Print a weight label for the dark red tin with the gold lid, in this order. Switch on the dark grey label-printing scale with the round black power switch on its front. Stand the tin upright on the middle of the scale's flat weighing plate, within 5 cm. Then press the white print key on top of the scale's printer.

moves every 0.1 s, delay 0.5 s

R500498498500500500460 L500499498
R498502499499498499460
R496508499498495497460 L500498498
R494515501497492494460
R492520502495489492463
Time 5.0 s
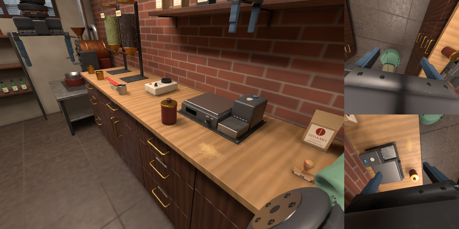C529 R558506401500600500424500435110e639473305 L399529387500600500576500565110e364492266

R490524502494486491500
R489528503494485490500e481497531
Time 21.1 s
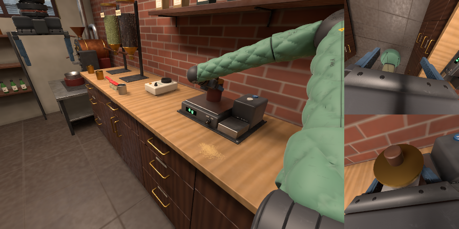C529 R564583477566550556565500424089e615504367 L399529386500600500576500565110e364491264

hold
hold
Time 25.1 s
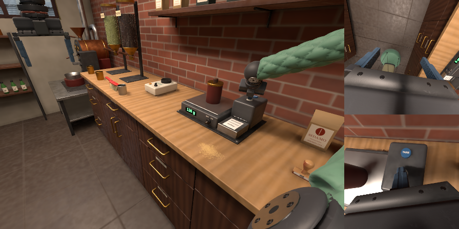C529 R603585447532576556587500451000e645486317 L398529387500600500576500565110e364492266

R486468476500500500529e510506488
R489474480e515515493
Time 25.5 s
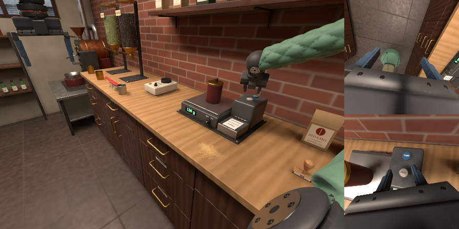C529 R601573444532577556587500451061e644481311 L398529386500600500576500565110e363492265

hold
hold
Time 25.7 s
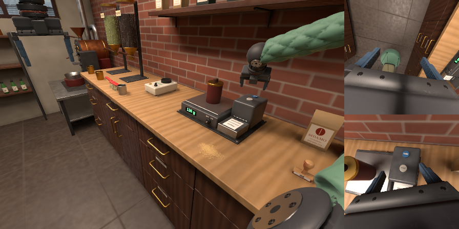C529 R599566439532577556587500451101e643478306 L398529387500600500576500565110e364492265

hold
hold
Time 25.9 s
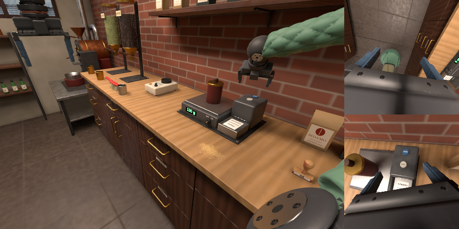C529 R596560435532577556587500451110e647481302 L399529387500600500576500565110e364492266

hold
hold
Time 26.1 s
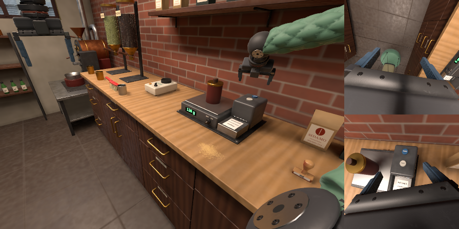C529 R595558433532577556587500451110e647480301 L399529387500600500576500565110e364492266

hold
hold
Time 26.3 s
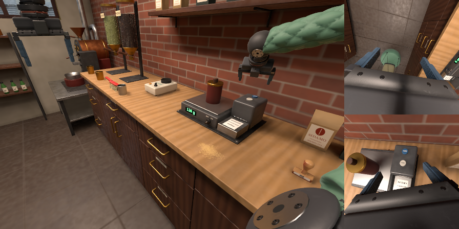C529 R595557433532577556587500451110e647480300 L398529387500600500576500565110e364492266

hold
hold
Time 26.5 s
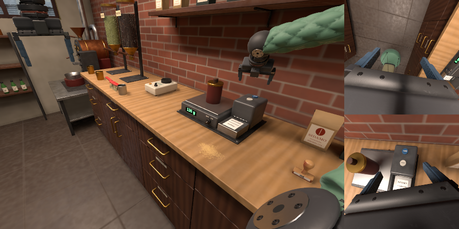C529 R595558433532577556587500451110e647480300 L399529387500600500576500565110e364492266

hold
hold
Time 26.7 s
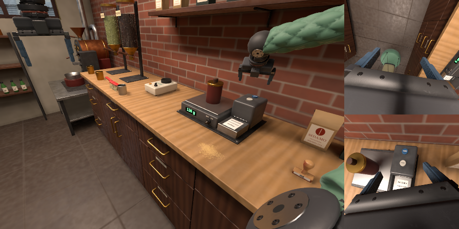C529 R595558433532577556587500451110e647480300 L399529387500600500576500565110e364492266

hold
hold
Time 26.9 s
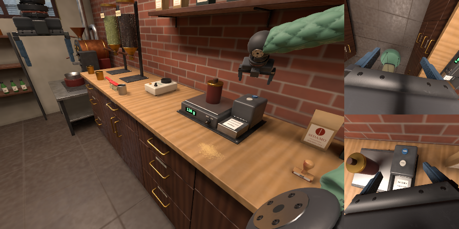C529 R595558433532577556587500451110e647480300 L399529387500600500576500565110e364492266

hold
hold
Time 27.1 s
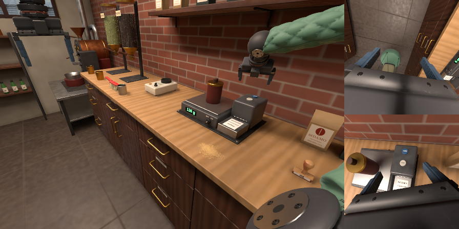C529 R595558433532577556587500451110e647480300 L399529387500600500576500565110e364492266

hold
hold
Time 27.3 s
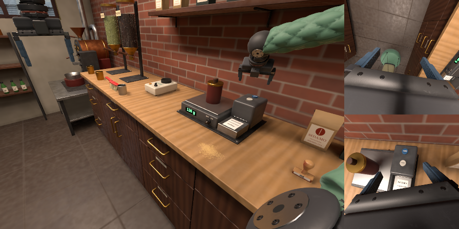C529 R595558433532577556587500451110e647480300 L399529387500600500576500565110e364492266

done
